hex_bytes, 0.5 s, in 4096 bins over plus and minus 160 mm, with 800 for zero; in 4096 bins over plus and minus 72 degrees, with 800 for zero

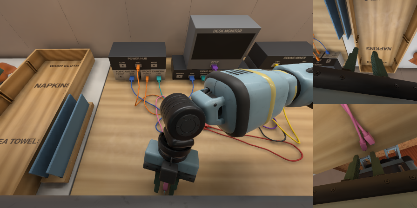R 20 394 33, -12 86 -49, 97 -1 -25, 26. L -390 197 250, 7 96 26, -97 0 26, 32. Base. Head 0 53. Camera 431, 0 80 60, 100 0 0

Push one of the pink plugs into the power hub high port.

96C801830800800800C3F800800800800800800B61800800800800800
